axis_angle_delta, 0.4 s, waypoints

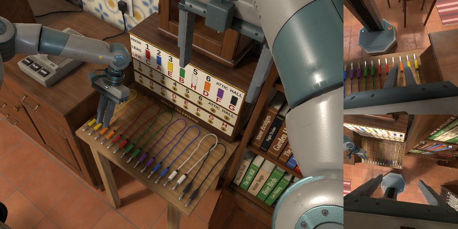R 529 -60 549, 0 0 -100, 6 -100 0, 128. L 519 344 56, -45 -3 -89, -5 100 0, 20. Base. Camera 183 -230 917, 48 37 -79, 64 -77 3

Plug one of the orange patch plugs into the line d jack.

right position: 0.0 0.0 0.0
left position: -0.1 0.1 -4.3
base: 0.0 0.0 0.0
